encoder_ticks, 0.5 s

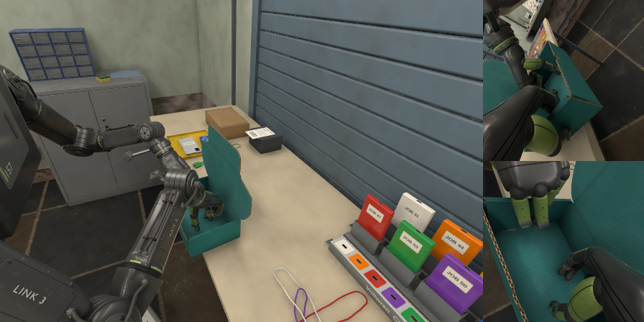R joints 32 18 -46 102 29 -80 14, 451 -33 20, -9 -8 -99, 79 60 -12, 41, tips 15 19 124, 24 75 125, 6 75 125, -10 40 66, -22 39 59. L joints 18 33 -30 111 60 -67 -55, 430 109 35, 33 -4 -94, -7 100 -7, 5, tips 14 -41 121, 23 -61 124, 5 -61 123, -10 -44 55, -22 -42 51. Torso joints 457. Base. Camera 319 -568 592, 36 76 -55, 91 -42 2
2410,2255,1520,3207,2381,1134,2205,41,15,19,124,24,75,125,6,75,125,-10,40,66,-22,39,59,2256,2428,1710,3309,2725,1286,1417,5,14,-41,121,23,-61,124,5,-61,123,-10,-44,55,-22,-42,51,457,0,0,2048

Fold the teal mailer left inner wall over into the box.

2407,2254,1508,3189,2382,1123,2199,43,15,19,124,25,78,126,6,75,126,-10,40,66,-21,39,59,2197,2441,1772,3268,2879,1355,1318,0,20,-71,105,21,-44,118,5,-42,115,-10,-44,56,-22,-42,51,457,0,0,2048
